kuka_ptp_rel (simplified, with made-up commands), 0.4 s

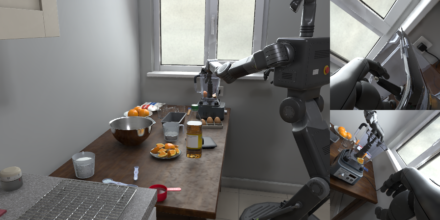R joints -20 55 15 139 41 -47 12, 387 -290 297, 46 4 -89, 81 39 44, 31, tips 15 23 124, 21 70 126, 4 70 125, -13 71 121, -27 72 109. L joints 66 -1 -48 40 44 -31 -18, 738 -35 287, 49 -9 -87, -64 64 -43, 45, tips 15 -17 124, 24 -76 126, 6 -76 125, -10 -41 65, -22 -39 59. Torso joints 391. Base. Camera -845 1487 653, 78 -57 -26, -59 -81 -1

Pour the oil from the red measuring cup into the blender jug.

R: GRIP(31.1)
L: PTP_REL {A1 3.96, A2 0.70, A3 1.24, A4 2.69, A5 -0.08, A6 -5.81, A7 1.74}
L: GRIP(44.4)
